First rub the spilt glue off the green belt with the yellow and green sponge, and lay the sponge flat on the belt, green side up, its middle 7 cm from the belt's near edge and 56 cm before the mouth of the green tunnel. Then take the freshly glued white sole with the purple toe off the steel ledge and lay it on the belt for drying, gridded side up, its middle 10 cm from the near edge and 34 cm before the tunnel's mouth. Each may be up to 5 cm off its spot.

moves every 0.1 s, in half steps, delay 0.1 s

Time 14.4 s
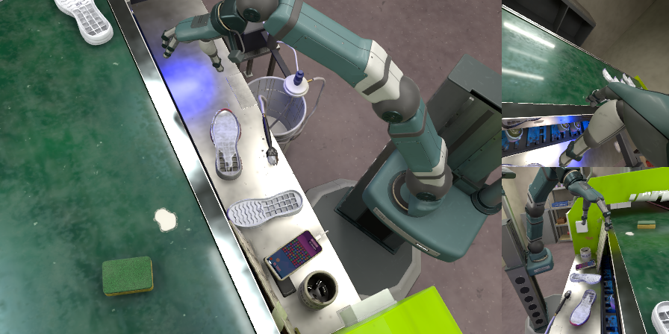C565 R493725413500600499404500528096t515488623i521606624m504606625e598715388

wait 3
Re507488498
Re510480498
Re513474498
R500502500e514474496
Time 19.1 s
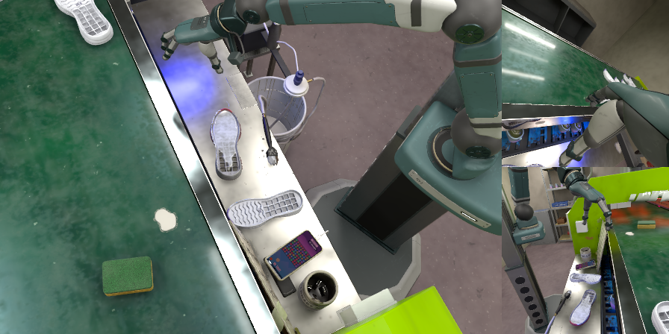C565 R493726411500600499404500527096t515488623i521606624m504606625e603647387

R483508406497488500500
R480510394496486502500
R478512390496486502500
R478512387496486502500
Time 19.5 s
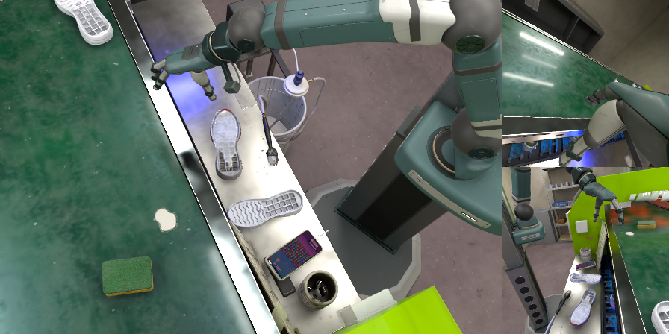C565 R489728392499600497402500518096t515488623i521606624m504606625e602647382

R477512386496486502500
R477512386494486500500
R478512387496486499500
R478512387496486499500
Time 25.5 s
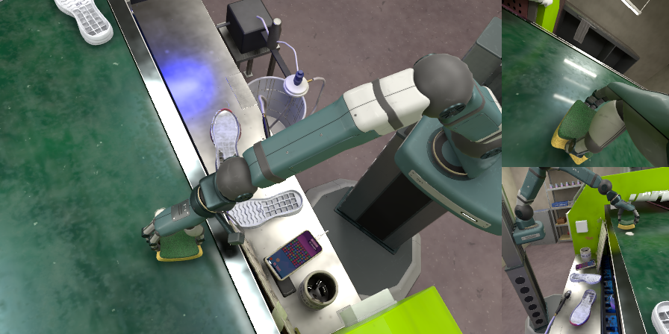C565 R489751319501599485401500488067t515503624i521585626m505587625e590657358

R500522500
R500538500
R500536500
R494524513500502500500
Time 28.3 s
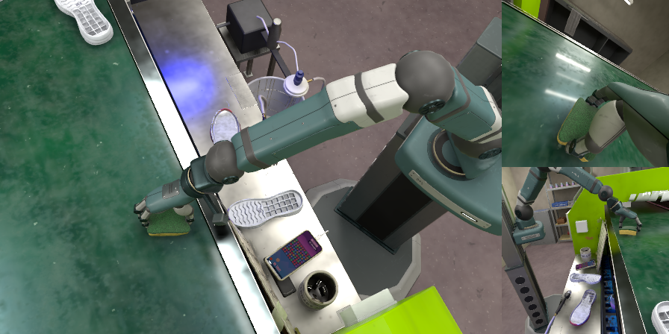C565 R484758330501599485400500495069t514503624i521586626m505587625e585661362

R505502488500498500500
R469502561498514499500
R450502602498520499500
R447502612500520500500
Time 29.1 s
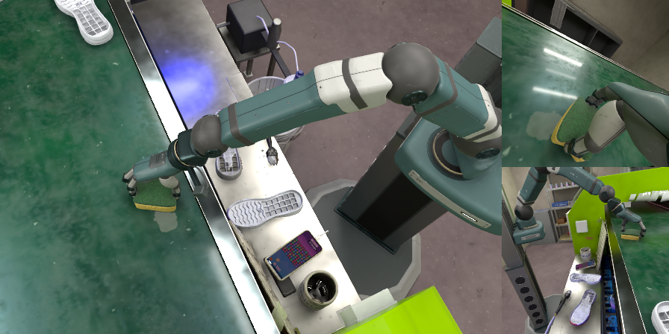C565 R475758349499599485400500508069t516502624i521586626m505587625e581664368

R550500398502480501500
R553500388502480501500
R552502387500480500500
R540502413500484500500
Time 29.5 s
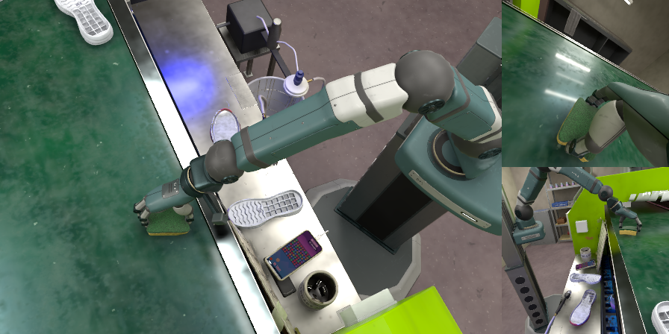C565 R484758330500599485400500495069t514503624i521586626m505587625e585661362

R505502488500498500500
R471502562500512500500
R450502602498520499500
R448502611498520499500
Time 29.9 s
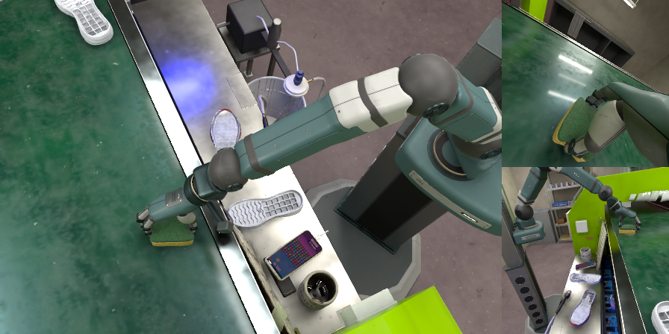C565 R483758331500599485400500496069t516503624i521586626m505587625e586661361

R448502611500520500500
R454502600500518500500
R471502565
hold
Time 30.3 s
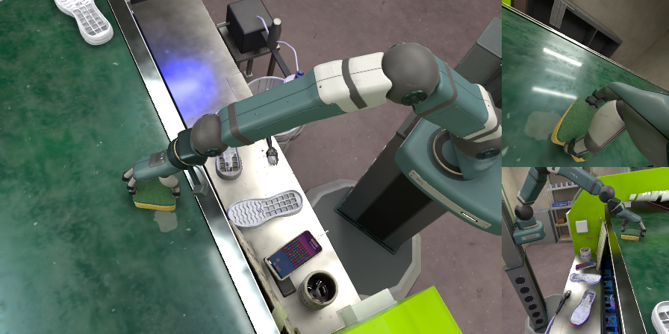C565 R474758351499599485400500509069t516502624i521586626m505587625e581664368

hold
hold
R518502463500492500500
R537502419500484500500
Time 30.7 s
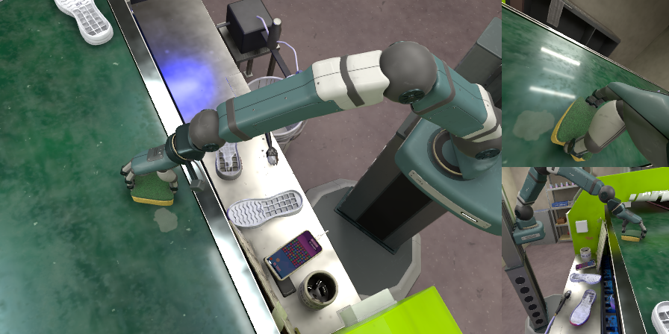C565 R474758352499599485400500509069t516503624i521586626m505587625e581665369

R551502391500480500500
R553500385500480500500
R552502387500480500500
R545502401500482500500
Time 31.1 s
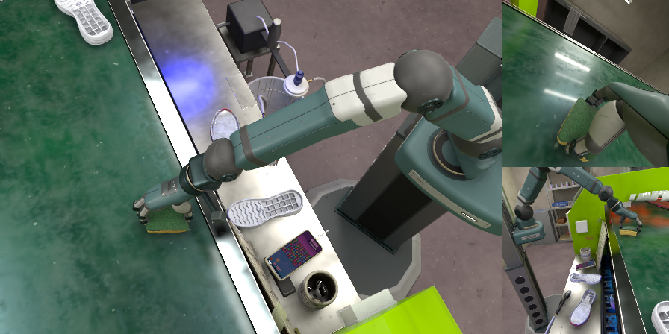C565 R483758331500599485400500496069t514503624i521586626m505587625e585661363

R513502472500496500500
R477502549500510500500
R453502599498520499500
R448502611498520499500
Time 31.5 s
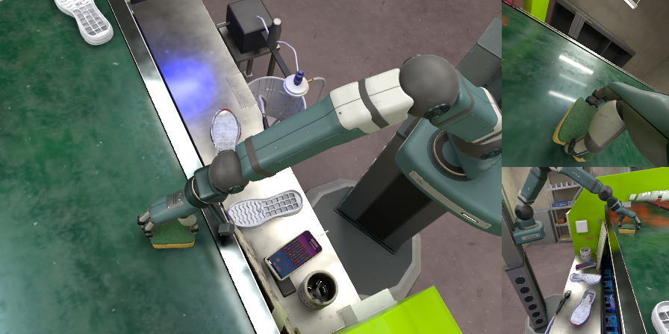C565 R484758330500599485400500495069t516503624i521586626m505587625e586660360

R448502611500520500500
R454500597502516501500
R487502531500504500500
R522502453500492500500
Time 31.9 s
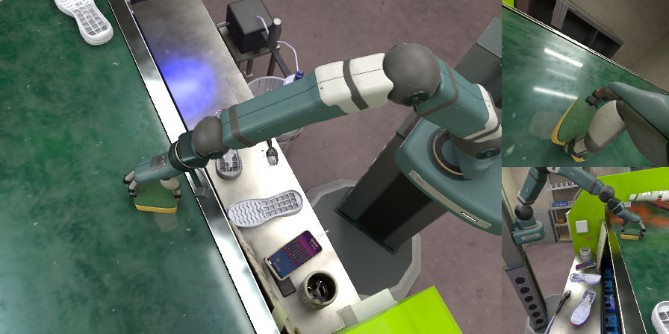C565 R475758349499599485400500507069t516503624i521586626m505587625e582664367

R546500403502482501500
R552500389502480501500
R551502391500480500500
R543502406500484500500
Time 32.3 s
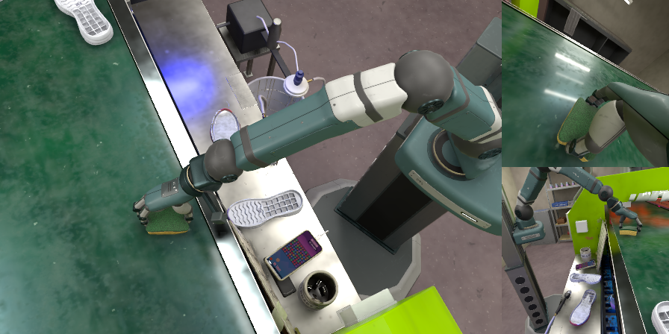C565 R483758331500599485400500495069t514503624i521586626m505587625e585661362

R513502472500496500500
R477502549500510500500
R453502599498520499500
R447502612498520499500
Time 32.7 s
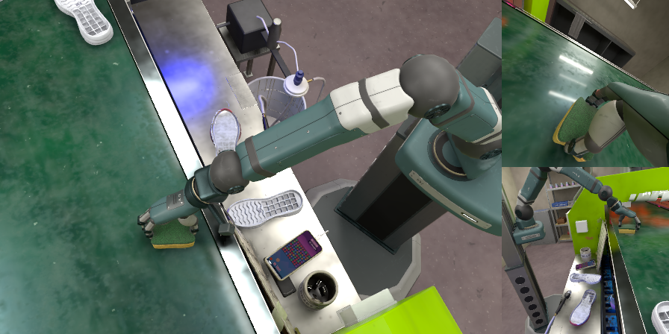C565 R484758330500599485400500495069t516503624i521586626m505587625e586660360

R448502611500520500500
R454500597502516501500
R487502531500504500500
R522502453500490500500
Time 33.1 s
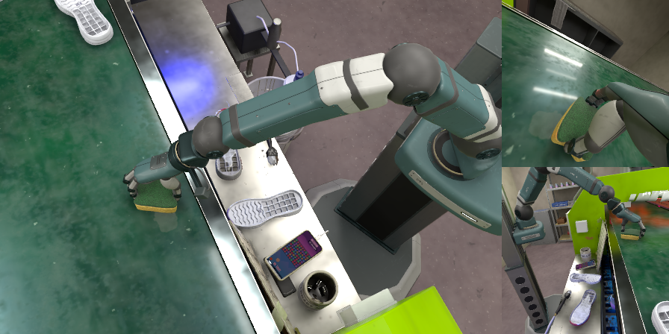C565 R475758349499599485400500507069t516503624i521586626m505587625e582664367

R546502403502482501500
R553500388502480501500
R552502389500480500500
R545500404500482500500
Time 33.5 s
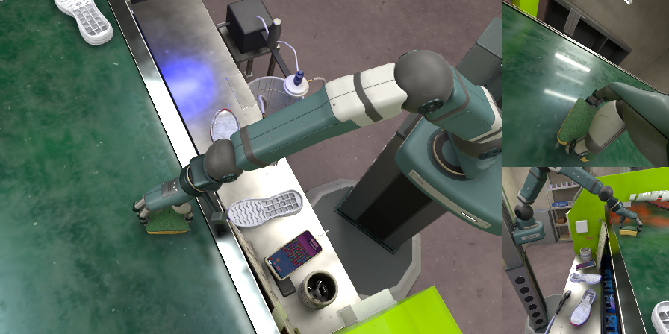C565 R483758331500599485400499495069t514503624i521586626m505587625e585661362

R512502473500496500500
R476502550498512499500
R453502599498520499500
R446502609500520500500
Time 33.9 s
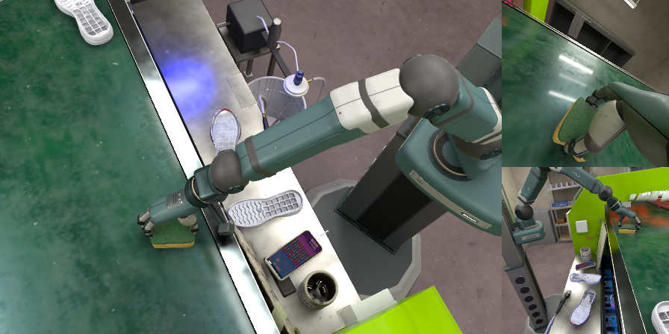C565 R484758330500599485400500496069t516503624i521586626m505587625e586660360

R449502609500520500500
R455500599500516500500
R488502529500504500500
R523502451502490501500
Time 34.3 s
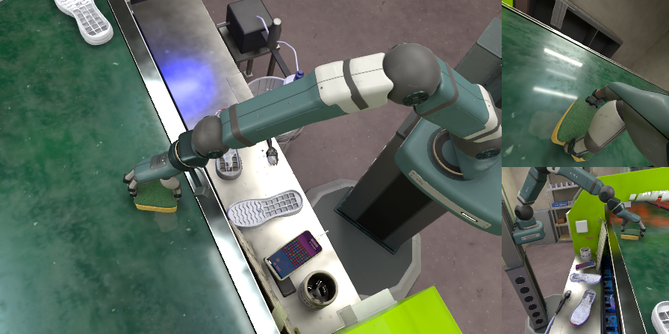C565 R475758350499599485400500508069t516503624i521586626m505587625e582664367

R547502401502482501500
R552500389502480501500
R551502388500480500500
R543500403500482500500
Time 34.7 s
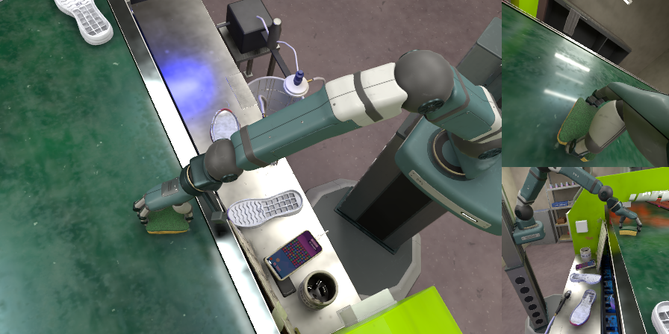C565 R483758331500599485400499496069t514503624i521586626m505587625e585661362

R513502472500496500500
R477502549500510500500
R453502599498520499500
R447502612498520499500
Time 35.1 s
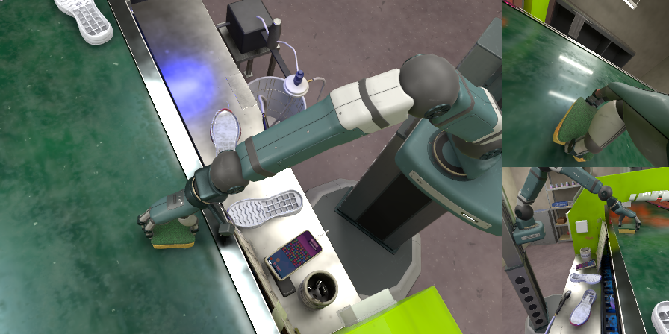C565 R484758330500599485400499495069t516503624i521586626m505587625e586660360

R448502611500520500500
R452500603500518500500
R467502572500512500500
hold
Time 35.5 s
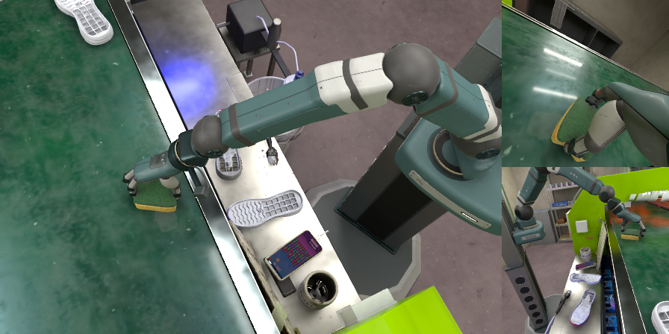C565 R474758350499599485400500509069t516503624i521586626m505587625e581664368

R498502509
hold
R501502498
R518502460500492500500
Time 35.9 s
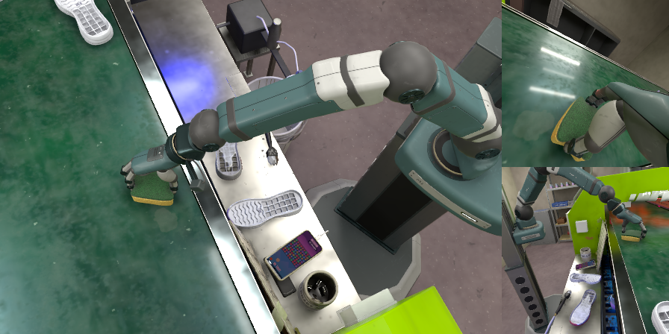C565 R474758352499599485400500510069t516503624i521586626m505587625e581665369

R537500419502484501500
R550502392502480501500
R553502385500480500500
R552502387498480499500
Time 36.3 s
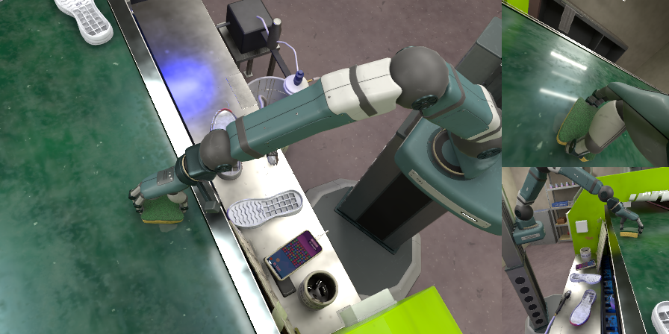C565 R481758337499599485400499499069t514503624i521586626m505587625e584662365

R546500400498482499500
R515502470500496500500
R476502550500510500500
R453502599500518500500
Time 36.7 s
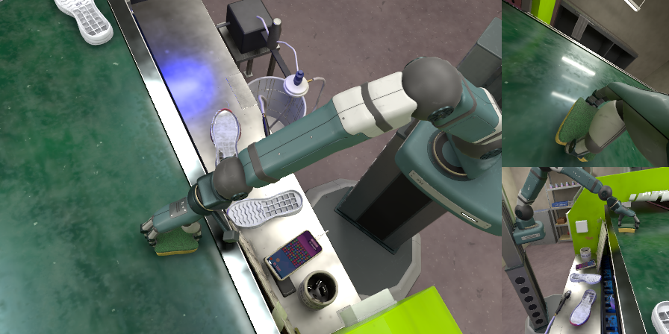C565 R486758325501599485400499492069t515503624i521586626m505587625e587660359

R446502609500520500500
R449502609500520500500
R455500599500518500500
R487502531500504500500
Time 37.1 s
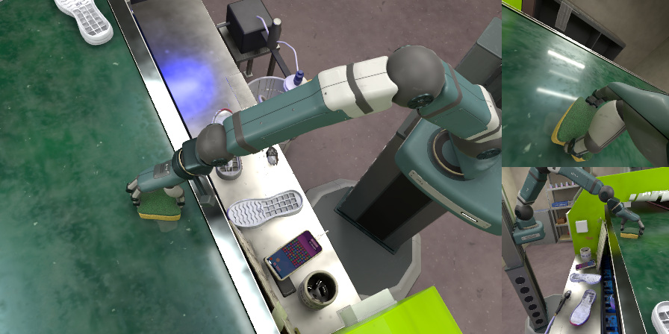C565 R476758346499599485400500505069t516503624i521586626m505587625e583663366

R523500451500490500500
R547500401502482501500
R552500389500480500500
R552502389500480500500
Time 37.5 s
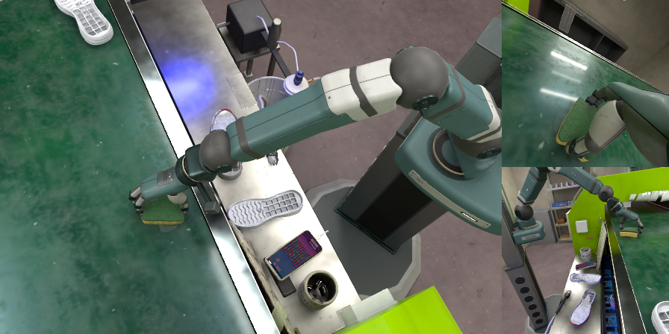C565 R481758337500599485400500499069t514503624i521586626m505587625e584662364

R543502403500482500500
R512502471500496500500
R476502550500510500500
R453502599498520499500
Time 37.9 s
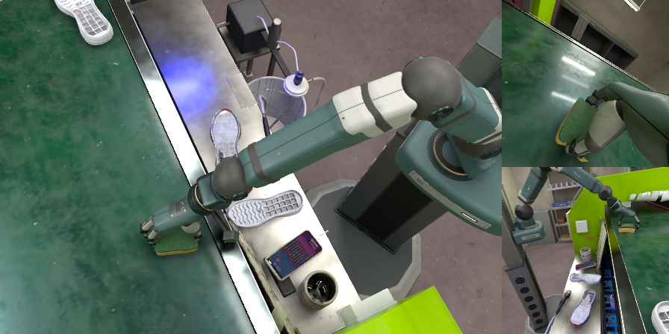C565 R486758325501599486400500492069t515503624i521586626m505587625e587660359

R448502611498520499500
R448502611500520500500
R455502599502516501500
R487502531500504500500
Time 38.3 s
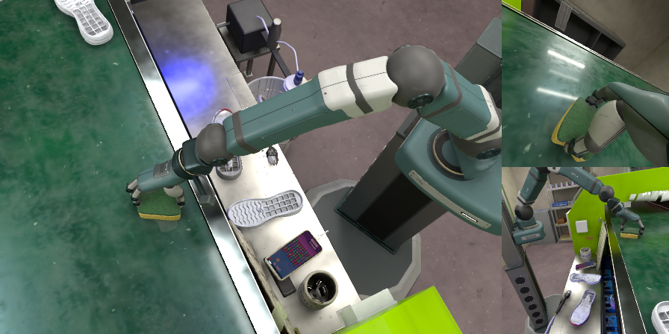C565 R476758346499599485400500506069t516503624i521586626m505587625e583663366

R523500451500490500500
R546500400502482501500
R553500388502480501500
R552502389500480500500
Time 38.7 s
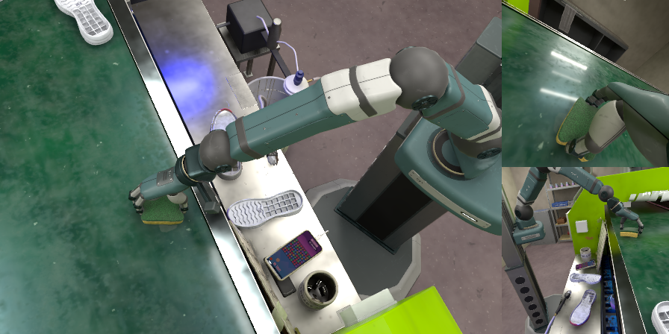C565 R481758337500599485400500499069t514503624i521586626m505587625e584662364

R543502403500482500500
R512502471500496500500
R477502549500510500500
R453502599498520499500
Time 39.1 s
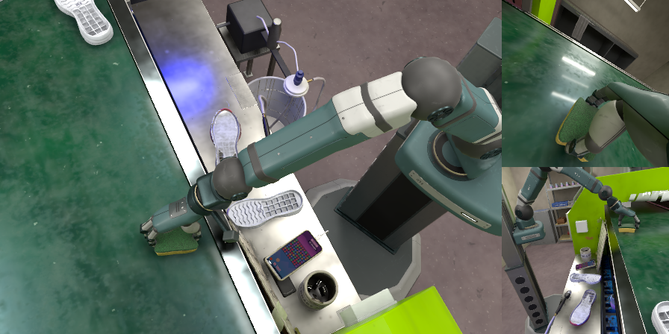C565 R486758325501599486400499492069t515503624i521586626m505587625e587660359

R448502611498520499500
R448502611500520500500
R455502599500518500500
R487502531500504500500
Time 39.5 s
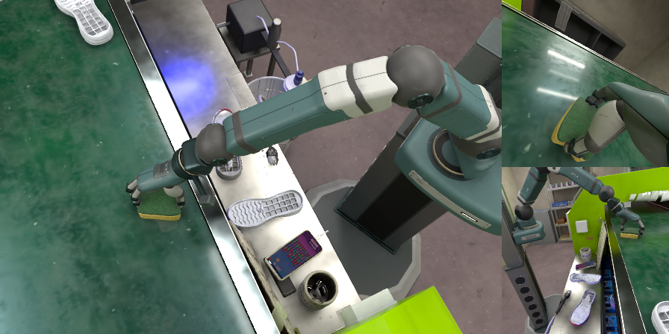C565 R476758346499599485400500506069t516503624i521586626m505587625e583663366

R523500451502490501500
R547500401502482501500
R553500388500480500500
R552502389500480500500
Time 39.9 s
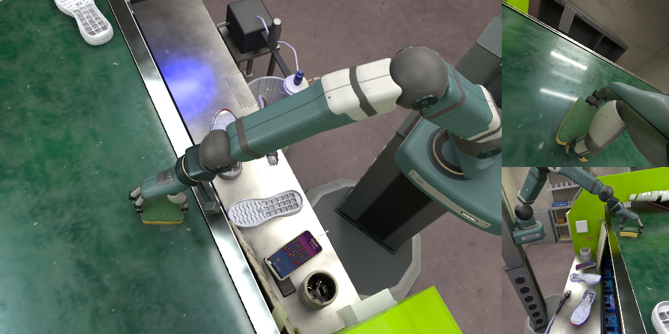C565 R481758337500599485400500499069t514503624i521586626m505587625e584662364

R543502403500482500500
R512502471500496500500
R477502549500510500500
R453502599500518500500
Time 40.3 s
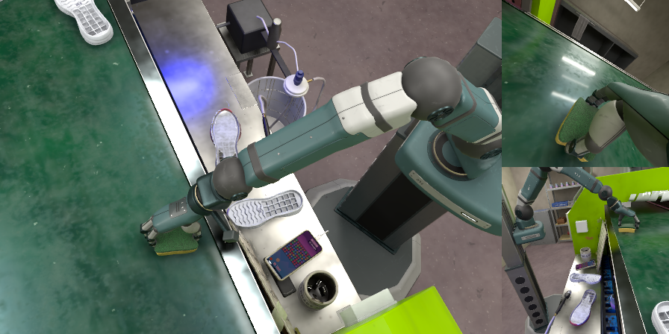C565 R486758325501599485400500492069t515503624i521586626m505587625e587660359

R447502612500520500500
R448502611500520500500
R453500605500520500500
R467502572
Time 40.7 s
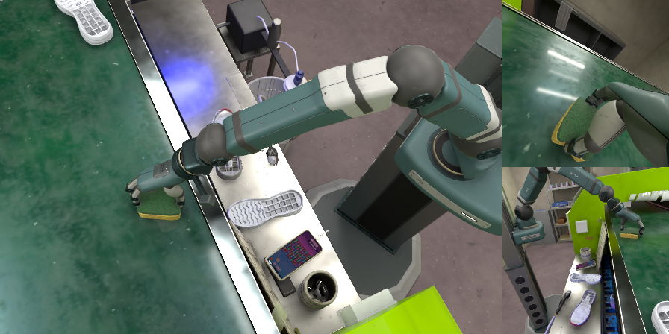C565 R476758346499599485400500506069t516503624i521586626m505587625e583663366

hold
hold
R499500504
hold
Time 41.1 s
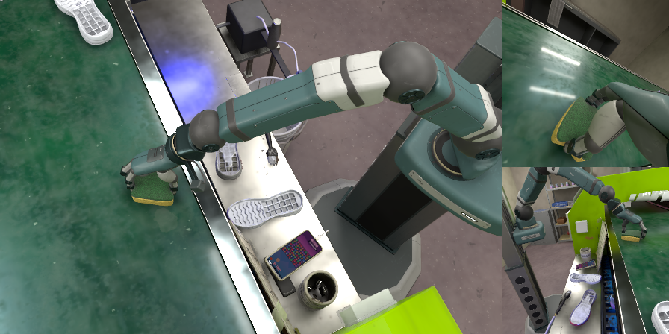C565 R474758352499599485400500509069t516503624i521586626m505587625e581665369

R505502491
R523502451500492500500
R541502412500484500500
R551502388500480500500
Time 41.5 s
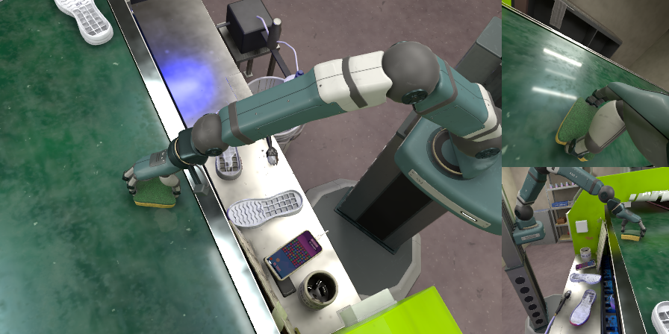C565 R475758349499599485400500507069t514503624i521586626m505587625e581664368

R553502385500480500500
R552502387500480500500
R540500413500484500500
R505502488500498500500
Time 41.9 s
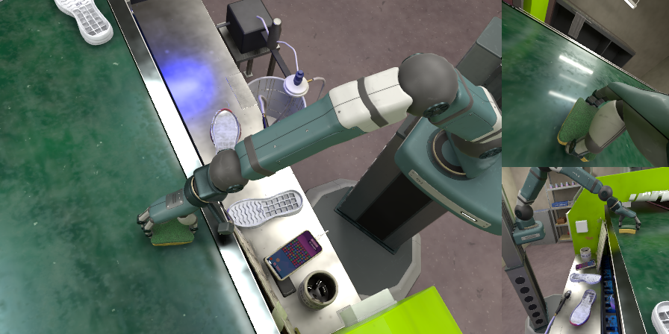C565 R486758325501599485400500492069t514503624i521586626m505587625e586660360

R471502562500512500500
R450502602498520499500
R448502611498520499500
R448500611500520500500
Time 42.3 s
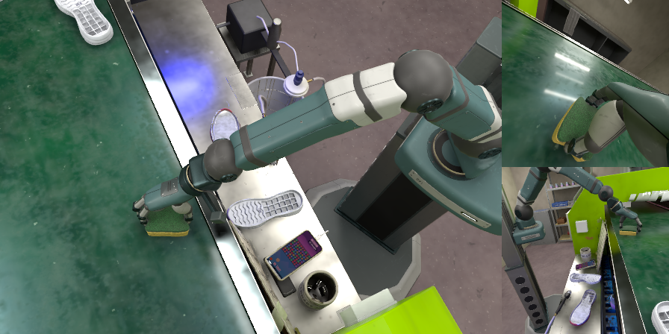C565 R481758337500599485400500500069t516503624i521586626m505587625e585661362

R460502587500514500500
R494502513500502500500
R529502438502488501500
R550500398502480501500
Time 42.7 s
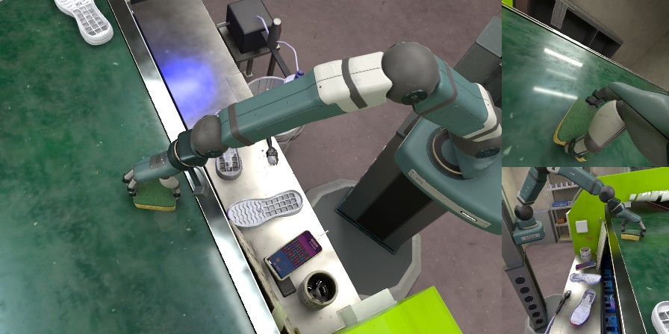C565 R476758346500599485400500506069t515503624i521586626m505587625e581664367

R553500388500480500500
R552502387500480500500
R540502413500484500500
R506502487500498500500
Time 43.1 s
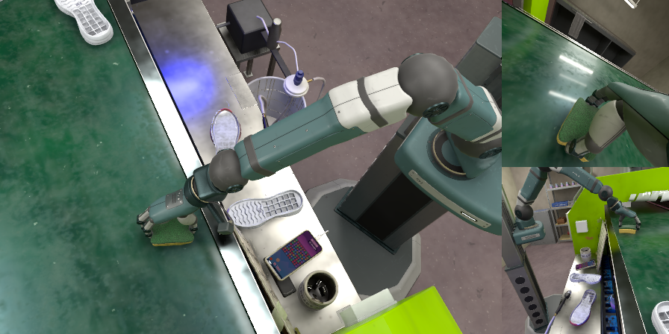C565 R486758325501599485400500491069t514503624i521586626m505587625e586661360

R471502562500512500500
R452502603498520499500
R448502611498520499500
R448500611500520500500
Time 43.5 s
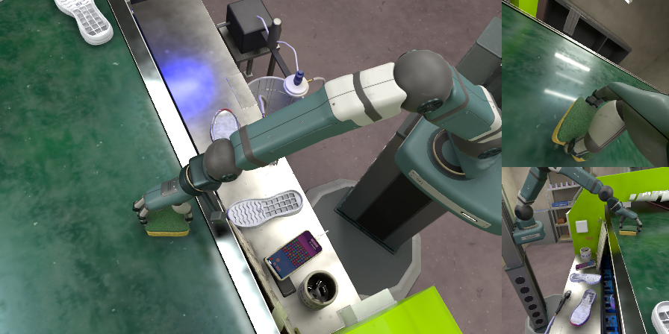C565 R481758337500599485400500500069t516503624i521586626m505587625e585661362

R460502587500516500500
R495502512500502500500
R530502437502488501500
R550500395502480501500
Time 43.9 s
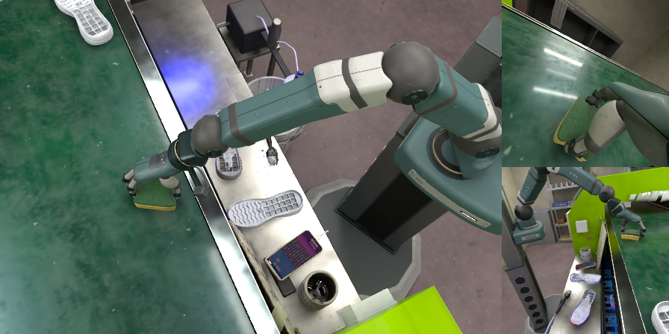C565 R476758346500599485400501506069t515503624i521586626m505587625e582664367

R553500388502480501500
R551502388500480500500
R540502413500484500500
R506502487500498500500
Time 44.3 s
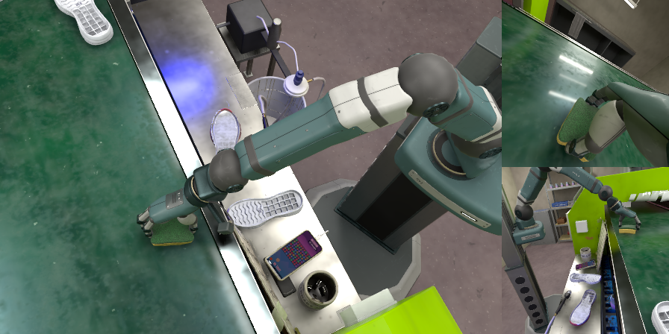C565 R486758325501599485400500492069t514503624i521586626m505587625e586660360

R471502562500512500500
R450502602498520499500
R448502611498520499500
R449500609500520500500
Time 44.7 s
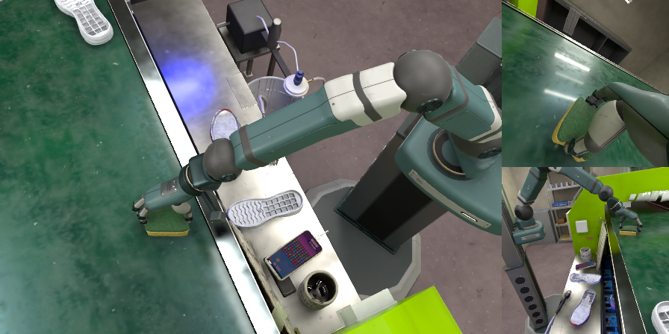C565 R481758337500599485400500500069t516503624i521586626m505587625e585661362

R461502585502514501500
R495502512502502501500
R529500438500488500500
R548500397500482500500
